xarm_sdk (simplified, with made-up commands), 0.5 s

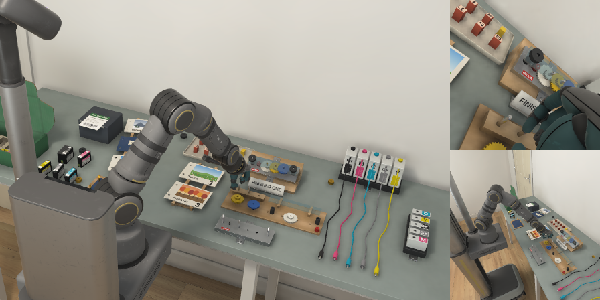R 489 -192 58, 0 0 -100, 94 -34 0, 7, tips 14 25 90, 15 54 92, 6 36 62. Base. Camera -894 -551 1166, 79 24 -56, 33 -94 7
arm.set_servo_cartesian([489.5, -191.5, 57.6, -179.8, -0.2, 70.1])
arm.set_gripper_position(75)
arm.move_thumb(14.4, 25.4, 90.5)
arm.move_index(15.0, 53.9, 91.7)
arm.move_middle(5.5, 36.3, 62.4)
base.move(0.0, 0.0, 0.0)

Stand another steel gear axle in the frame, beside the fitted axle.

arm.set_servo_cartesian([513.6, -181.9, 54.0, -180.1, 0.4, 69.0])
arm.set_gripper_position(73)
arm.move_thumb(14.5, 25.5, 90.5)
arm.move_index(15.5, 53.8, 91.6)
arm.move_middle(5.5, 36.4, 62.5)
base.move(-0.1, 0.1, 0.0)
